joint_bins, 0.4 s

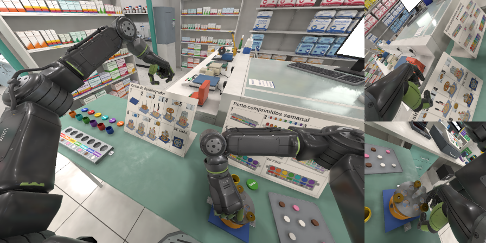R joints 88 21 -95 118 119 -101 -113, 250 -90 98, 0 0 -100, -85 -53 0, 18, tips 17 23 106, 17 69 107, 7 44 74, -10 40 66, -21 39 60. L joints 105 37 -80 63 106 -78 -21, 604 201 320, 0 -1 -100, -64 77 0, 16, tips 17 -25 107, 17 -69 108, 7 -44 74, -10 -41 66, -21 -39 60. Torso joints 453. Base. Camera 107 17 551, 74 14 -65, 19 -98 0

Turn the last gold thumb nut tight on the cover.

128 124 123 128 124 128 120 44 128 128 128 128 128 128 129 128 129 128 128 128 128 129 128 127 129 128 130 128 129 128 44 128 128 128 128 128 128 128 128 128 128 128 128 128 128 128 131 128 128 128
